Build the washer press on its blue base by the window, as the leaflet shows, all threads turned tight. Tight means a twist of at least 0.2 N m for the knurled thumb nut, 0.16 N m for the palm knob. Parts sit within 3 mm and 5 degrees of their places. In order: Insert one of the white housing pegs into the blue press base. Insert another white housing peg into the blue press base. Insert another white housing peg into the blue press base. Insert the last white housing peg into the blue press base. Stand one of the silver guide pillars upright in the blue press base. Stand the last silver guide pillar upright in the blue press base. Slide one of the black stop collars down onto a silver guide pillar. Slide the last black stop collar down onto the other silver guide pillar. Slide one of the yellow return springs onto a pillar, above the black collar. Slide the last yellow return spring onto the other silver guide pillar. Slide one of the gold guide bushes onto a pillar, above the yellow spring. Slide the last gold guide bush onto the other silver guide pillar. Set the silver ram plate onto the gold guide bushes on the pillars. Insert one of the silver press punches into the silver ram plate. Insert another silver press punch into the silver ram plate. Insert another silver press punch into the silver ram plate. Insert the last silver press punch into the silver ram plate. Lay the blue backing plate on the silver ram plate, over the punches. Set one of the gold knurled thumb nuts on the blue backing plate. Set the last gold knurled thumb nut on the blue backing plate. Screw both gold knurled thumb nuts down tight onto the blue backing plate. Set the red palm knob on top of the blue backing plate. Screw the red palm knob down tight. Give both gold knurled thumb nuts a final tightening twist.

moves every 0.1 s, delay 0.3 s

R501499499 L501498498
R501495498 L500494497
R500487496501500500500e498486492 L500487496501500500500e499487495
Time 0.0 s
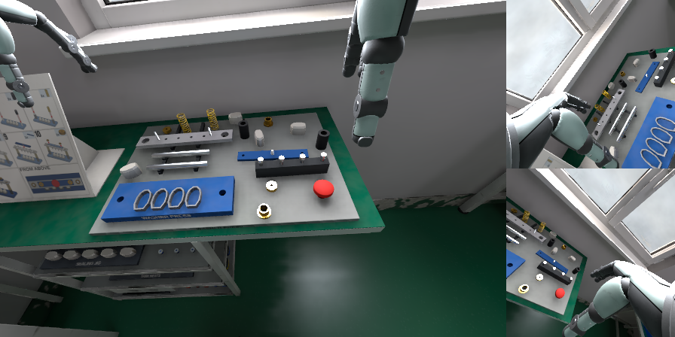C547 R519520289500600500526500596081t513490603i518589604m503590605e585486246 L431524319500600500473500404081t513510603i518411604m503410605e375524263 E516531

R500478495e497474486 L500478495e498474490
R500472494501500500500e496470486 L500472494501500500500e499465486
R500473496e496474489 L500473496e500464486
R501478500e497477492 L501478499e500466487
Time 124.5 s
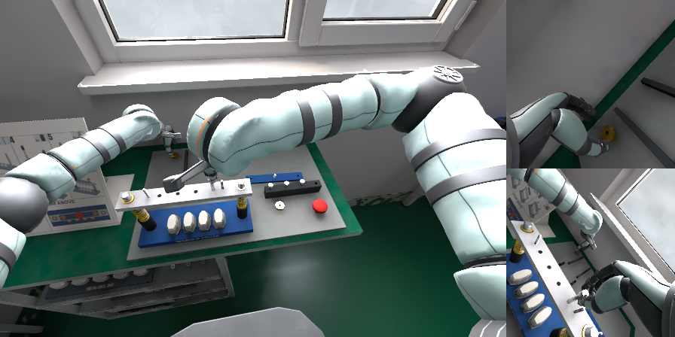C548 R480581317499600501458499591004t514530605i520551606m505543605e562536316 L430622381500600500513500401044t513489605i520433605m505433605e409567288 E491541

R500504499
R501511499t499510497
R501517499
R501520499
R501515498
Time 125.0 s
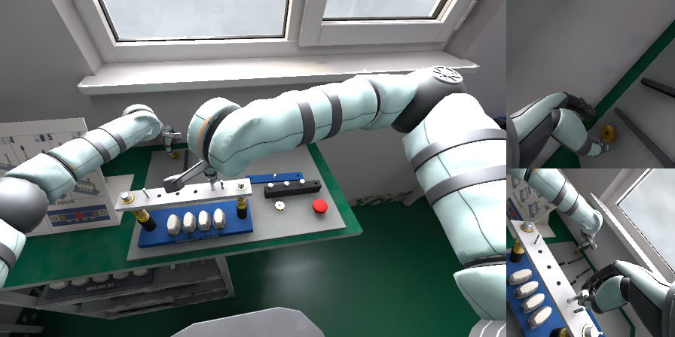C548 R480582317499600500458499591004t514530605i520551606m505543605e562537316 L430622381500600500513500401044t513489605i520433605m505433605e408567288 E491541

R500508498
R500503499i498490496
R501500499t499510496
Rt499511496
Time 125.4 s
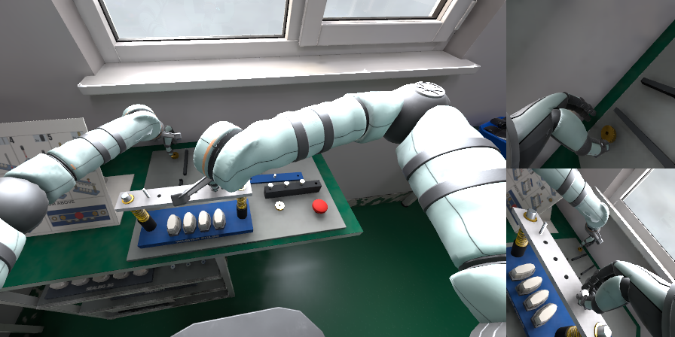C548 R480590317499600500458499591004t514530605i520551606m505543605e562542317 L430622381500600500513500401044t513489605i520433605m505433605e408567288 E491541

hold
hold
Rt499505498i499495498
R500497499t501500500i500499500m500499500
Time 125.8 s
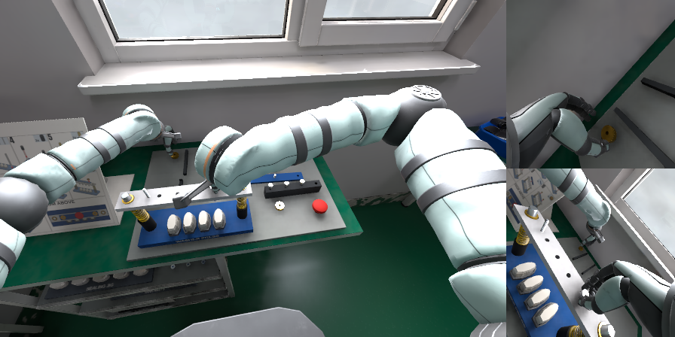C548 R480591317499600500458499591004t513530605i520550605m505543605e562543317 L430622381500600500513500401044t513489605i520433605m505433605e408567288 E491541

R500496499t500499500i500501500m500501500
R501495499t500499500i500502500m500502500
R501491499t499498500i500502500m500503500
R503486499501501500500t500498500i500503500m500504500
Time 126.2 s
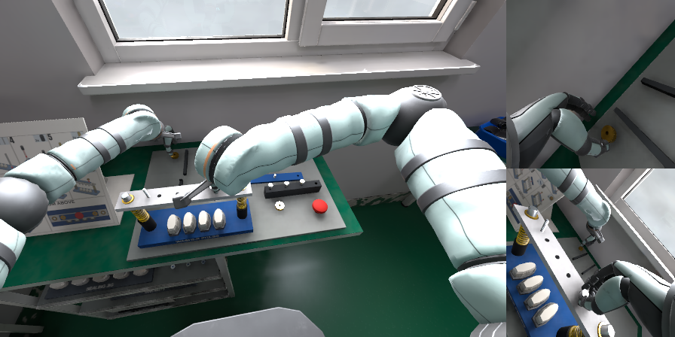C548 R480591317499600500458499591005t513529605i520551605m505543605e562543317 L430622381500600500513500401044t513489605i520433605m505433605e408567288 E491541

R512479503500502500500t500493500i500508500m500513500
R522475509500504500500t500490500i500511500m500516501
R537484515500506500500i500507500e537496494
R550497521500506500500t499495500i500502500m500506500
